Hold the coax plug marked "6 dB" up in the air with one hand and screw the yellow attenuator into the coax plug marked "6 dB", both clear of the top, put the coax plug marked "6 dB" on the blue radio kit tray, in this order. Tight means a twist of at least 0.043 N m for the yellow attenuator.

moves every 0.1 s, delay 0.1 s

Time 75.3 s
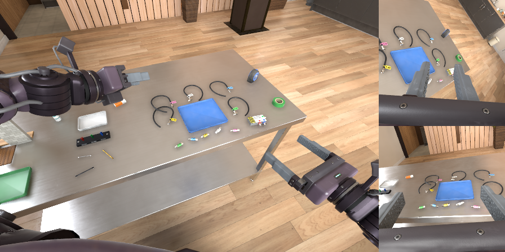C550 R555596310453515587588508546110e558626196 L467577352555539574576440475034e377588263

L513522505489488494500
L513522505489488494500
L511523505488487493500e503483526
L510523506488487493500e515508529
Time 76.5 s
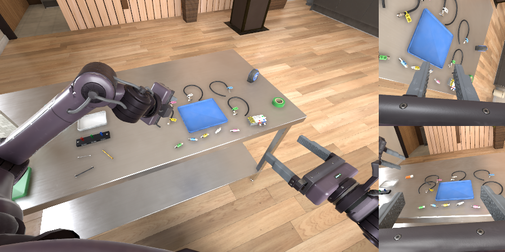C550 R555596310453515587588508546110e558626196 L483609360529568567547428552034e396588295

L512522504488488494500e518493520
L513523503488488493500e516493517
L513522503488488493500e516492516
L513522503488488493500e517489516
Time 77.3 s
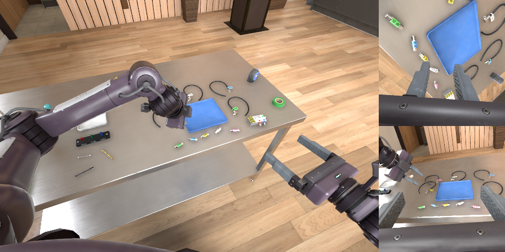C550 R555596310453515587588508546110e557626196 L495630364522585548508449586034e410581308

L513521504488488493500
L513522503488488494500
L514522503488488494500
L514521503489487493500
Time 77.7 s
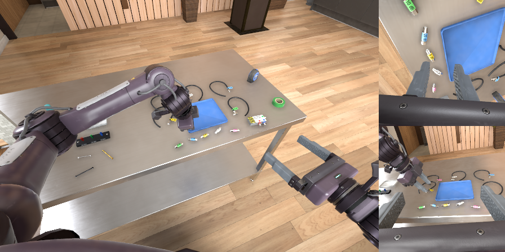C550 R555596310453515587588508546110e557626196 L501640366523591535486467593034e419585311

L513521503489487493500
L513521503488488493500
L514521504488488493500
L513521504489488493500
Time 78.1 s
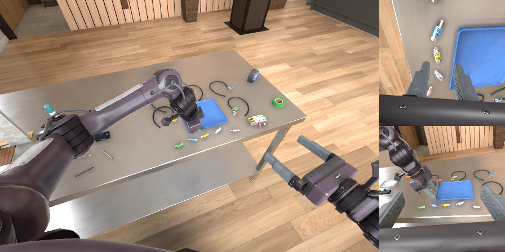C550 R555596310453515587588508546110e557626196 L508650368527594523465487593034e427589311

L511517503491490495500
L508512501493493496500
L504506500496496497500
hold
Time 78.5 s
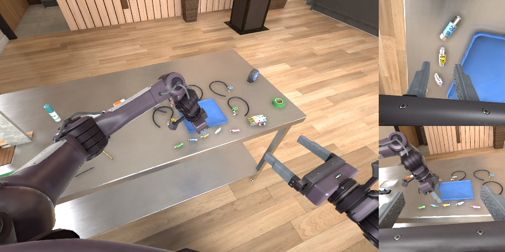C550 R555596309453515587588509546110e557626195 L511656369530594515455500589034e432590311

L499499499
hold
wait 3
L499498499
hold
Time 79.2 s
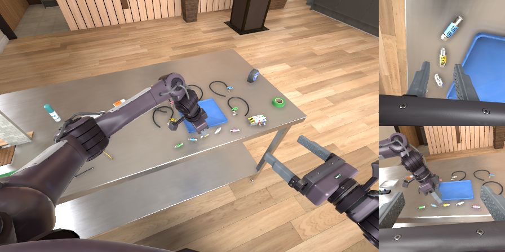C550 R555596310453515587588508546110e557626195 L511656369531594515454500589034e432590311

hold
L500500499500500500492
L501506500500498500500
L502514501500497500500
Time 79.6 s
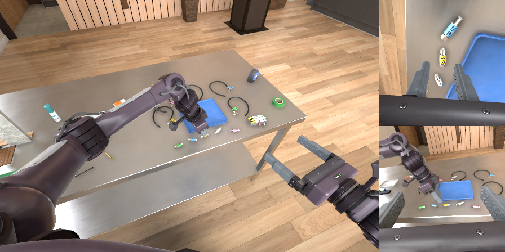C550 R555596310453515587588508546110e557626196 L512657369530594516453500588028e433591311

L503520502500497500500
L504521503501497500500
L504516502
L502509501
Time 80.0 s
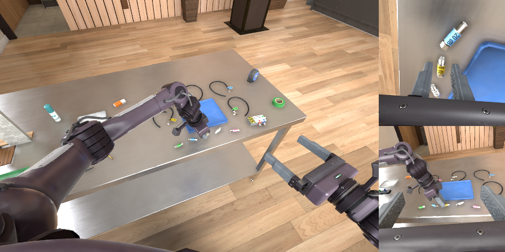C550 R555596310453515587588508546110e557626195 L513666371529594517450500587026e436593310

L501503500500500500500
hold
hold
L499499499500500500474
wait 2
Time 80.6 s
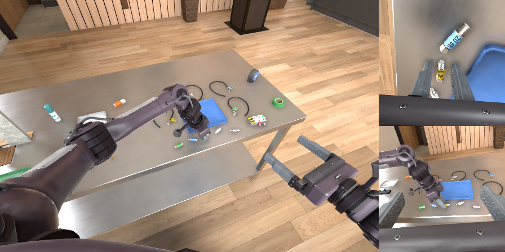C550 R555596310453515587588508546110e557626195 L514667371529594517450500587026e437593310

hold
hold
hold
hold
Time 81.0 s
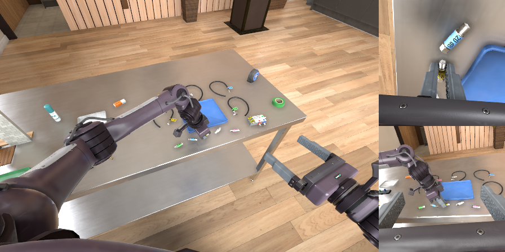C550 R555596310453515587588508546110e557626195 L514667371529594517450500587010e437593310

hold
R498501502500500501460e505500502 L500490498
R497502506499500502460e510500501 L500480498
R496505511497500504460e515499504 L501472500501502499500
R494508516495499506460 L502469500503505498500
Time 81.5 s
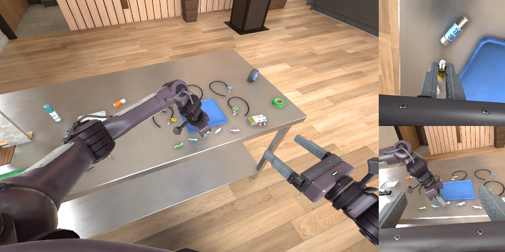C550 R554598313452515587588513546089e561626196 L514660371530594517451499587010e436591311

R492510520494499508460 L503473502505510498500
R491511523493500509460 L504482503506514497500
R491511524493500509460 L505487503507515497500
R491511524494499509465 L505487503507515497500
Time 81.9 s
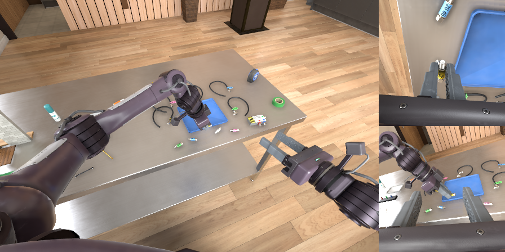C550 R550603323449517584585529545044e563628204 L516651372537591519468493595010e432589312

R492511524493499509500 L505486503507515496500
R492511524493500509500 L505487503507516496500
R491511524493500508500e497502526 L505487503508516496500
R491512523493499508500 L505487502508515496500
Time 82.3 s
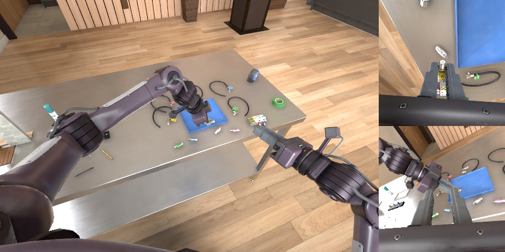C550 R547608335446519582579545542024e564629215 L518645374547586519491483598010e429587312

R491511523494499509500 L505487502507515496500
R492511524493500509500 L505487502507515496500
R492511524493500509500 L505486502508515497500
R492511524494500509500 L505487502508515497500
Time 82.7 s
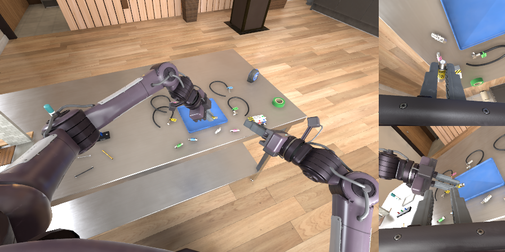C550 R543614346442519579571560537024e563629225 L521640375556581516513472595010e428585313

R492510524493499509500e496497526 L506487502507516496500
R492510524493499509500e496496527 L505487502507516496500
R492511524493500508500e498496525 L505487501507515497500
R491511523493500508500e498495525 L505487501507515497500
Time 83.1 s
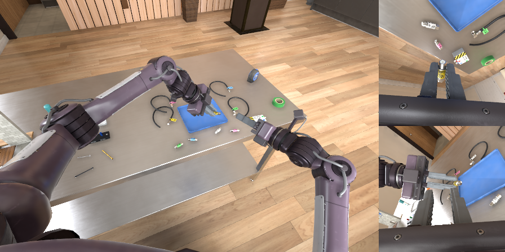C550 R540619357439519577561573531024e562627235 L523635376563577510533461586010e429582314

R490509523495499508500 L505486501508515496500
R489508523496500507500 L505487501507515496500
R488507520497500504500 L504487501507515497500
R488506517498500502500 L504487500507515497500
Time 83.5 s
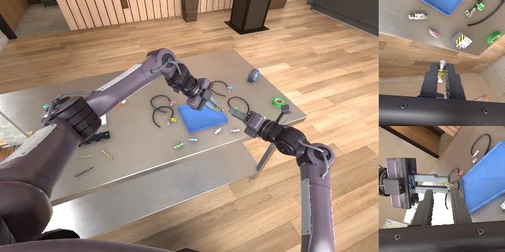C550 R535623368436517575553580527024e561624244 L526629378569572503549450571010e432577316

R490503512 L503490500505511497500
R493501506 L502494499503507498500
L501496498502504499500
L500498498501501500500
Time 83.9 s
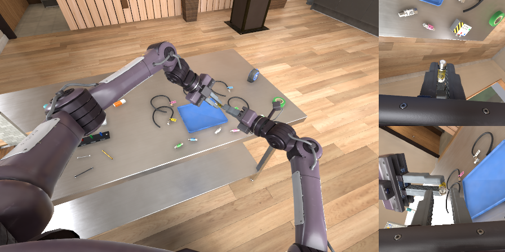C550 R532624372436518575553581526024e560623247 L527626378572570498556444561010e434574317

hold
R500499499
L500499498
hold
R500499498 L501499497
R500498498
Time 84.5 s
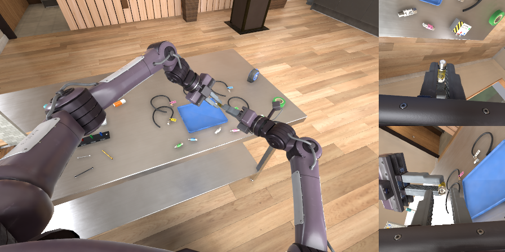C550 R532624372436518575553581526024e560623247 L527626378572570498556444561010e434574317

L500499497
R500499498
hold
hold
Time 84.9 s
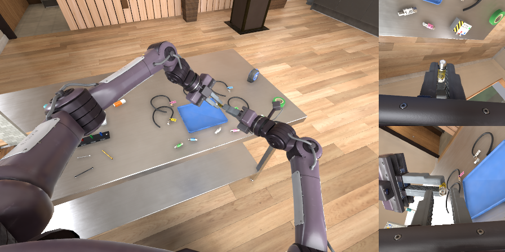C550 R532624371436518575553581526024e560623247 L527626378572570498556444561010e434575317

R497500502
R494501506
R492501507
R493501507500500499500
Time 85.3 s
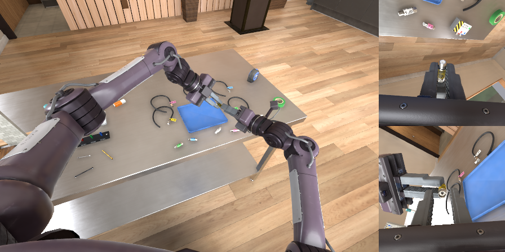C550 R530625374436518575553581526024e559623249 L527626378572570498556444561010e434575317

hold
R499499500
hold
R500499498500500500476
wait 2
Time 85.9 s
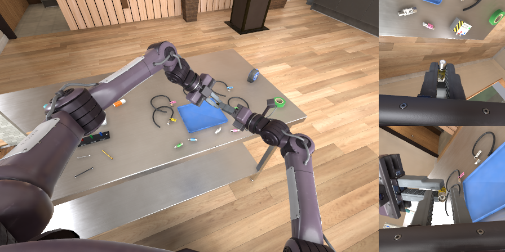C550 R529625375436518575553581526024e559622250 L527626378572570498556444561010e434575317

hold
R500499499
hold
hold
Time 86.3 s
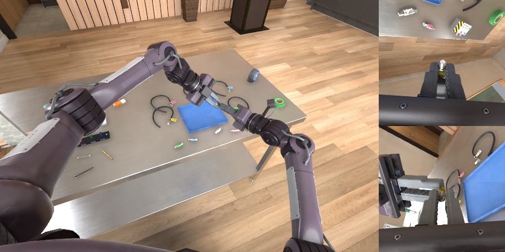C550 R529625375436518575553581526011e559622250 L527626378572570498556444561010e434575317

hold
hold
hold
L500500498500500500513
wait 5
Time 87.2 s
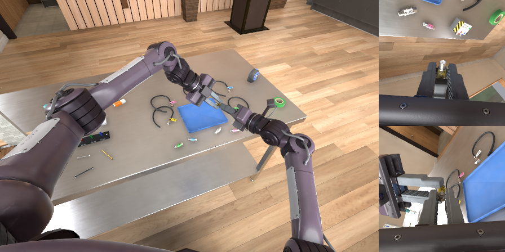C550 R529625375436518575553581526011e559622250 L527626378572570498556444561023e434575317

L497498500501500500510
L490495504
L482495508501501502500
L475498509503503504500
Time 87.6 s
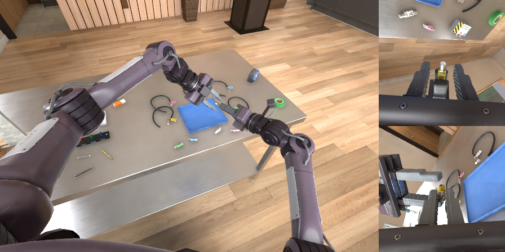C550 R529625375436518575553581526011e559622250 L524625380571570499556444561033e433573318

L473503507505505506500
L475509504508508508500
L478513501510509510500
L479515500510509511500
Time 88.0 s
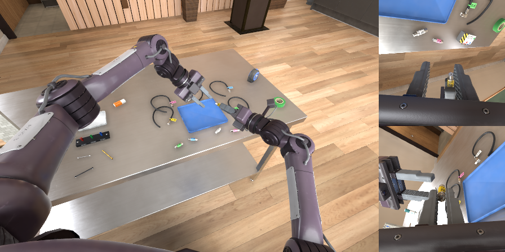C550 R529625375436518575553581526011e559622250 L513628383564577499567445549033e432569318

L480514500510510511500
L479514500510510511500
L479515500509509510500
L479515501510509510500
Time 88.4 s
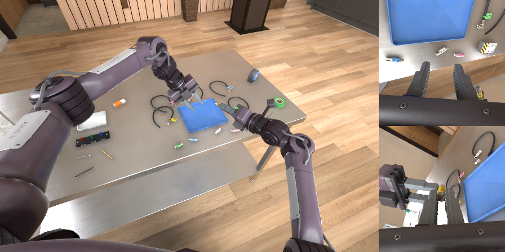C550 R529625375436518575553581526011e559622250 L503635384550586504582451530033e429567318

L479514501510509511500
L479513501510509511500
L479513501510509511500
L479514501510509511500
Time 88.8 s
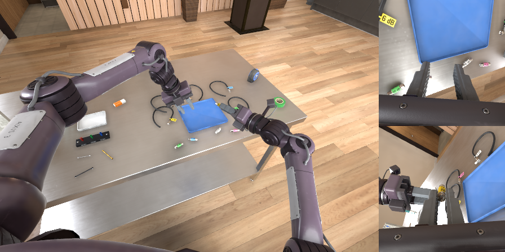C550 R529625375436518575553581526011e559622250 L494642386537592511592462511033e425567317

L480513501510510510500
L479513502510510510500
L479513502510509511500e495498499
L479513501510509511500e494497499
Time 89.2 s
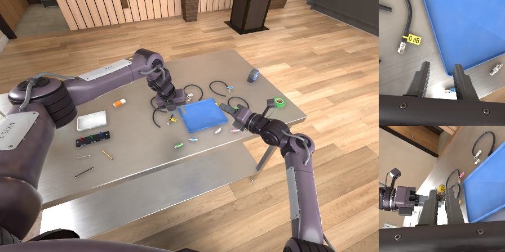C550 R529625375436518575553581526011e559622250 L485648387524595521597477492033e420567316

L480512502510509510500
L480513502509509510500
L484511501508508509500
L488507501506505506500
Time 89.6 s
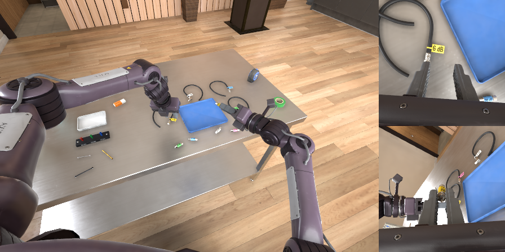C550 R529625375436518575553581526011e559622250 L476654389513594532597495476033e416566315

L494503500504503503500
L498501499
L500500498500500501500
hold
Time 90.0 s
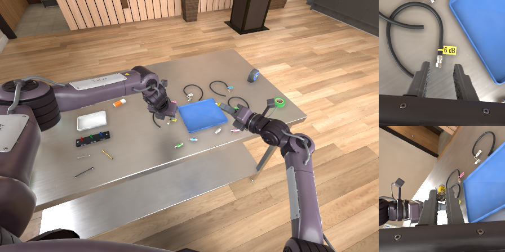C550 R529625375436518575553581526011e560622250 L473656389511593536596500472033e415567315

hold
L500506502500500500492
L500514505
L501519507
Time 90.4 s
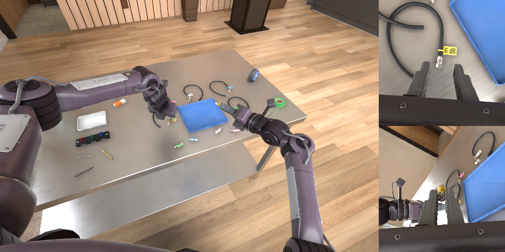C550 R529625375436518575553581526011e559622250 L473658390510593536596500472033e417568315

L502520508
L502516506
L501509503
L500503500
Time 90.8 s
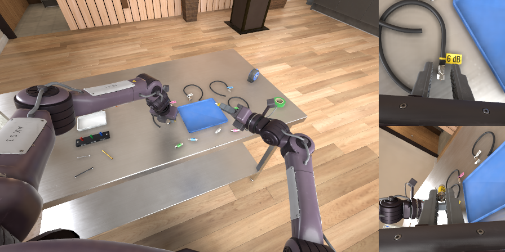C550 R529625375436519575553581526011e559622250 L474666394510593536596500472025e422572316

hold
hold
L500499499500499500474
hold
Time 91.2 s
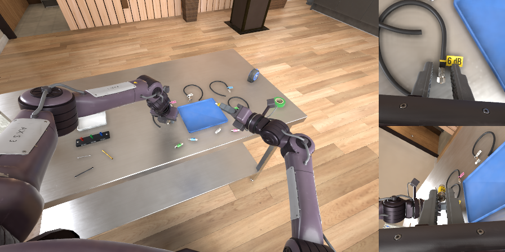C550 R529625375436518575553581526011e559622250 L474667394510593536596500472025e422572316

L501499498
hold
hold
hold
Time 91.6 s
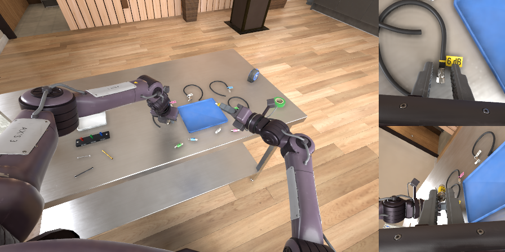C550 R529625375436518575553581526011e559622250 L474667394510593536596500473024e422572316

hold
hold
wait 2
L500497497
L500495495
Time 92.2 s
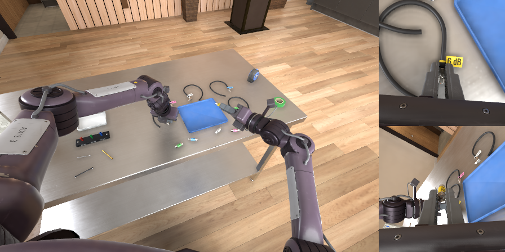C550 R529625375436518575553581526011e559622250 L474667394510593536596500473008e422572316

L498496488
L497497482
L497498478
L497499477
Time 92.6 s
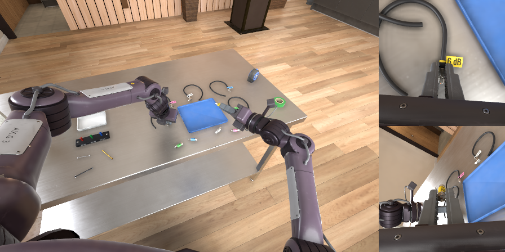C550 R529625375436518575553581526011e559622250 L473666388510593536596500473008e416571314

L497499478
L497499479
L498499482
L499499485
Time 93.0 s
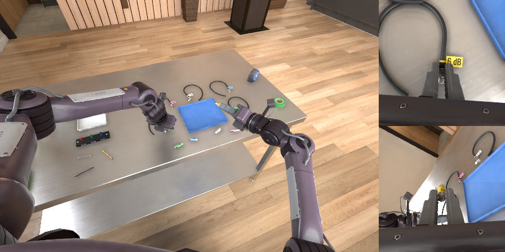C550 R529625375436518575553581526011e560622250 L471666379510593536596500473008e409571311

L500499491
hold
L500499499
hold
